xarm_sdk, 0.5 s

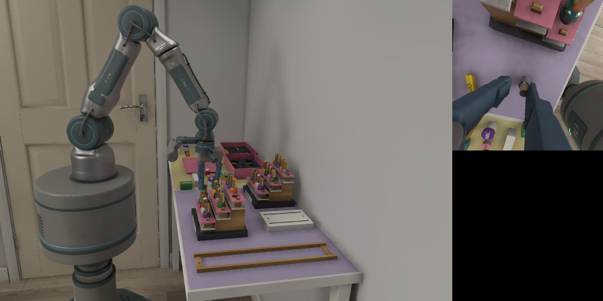R 345 -266 838, -4 1 -100, -93 37 4, 30. Base. Camera -228 -1253 1305, 54 80 -28, 83 -55 3
arm.set_servo_cartesian([344.6, -266.4, 838.4, 177.8, 0.0, -112.0])
arm.set_gripper_position(288)
base.move(0.0, 0.0, 0.0)

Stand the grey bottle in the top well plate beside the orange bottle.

arm.set_servo_cartesian([344.6, -266.6, 837.6, 177.9, 0.0, -112.0])
arm.set_gripper_position(4)
base.move(0.0, 0.2, 0.0)
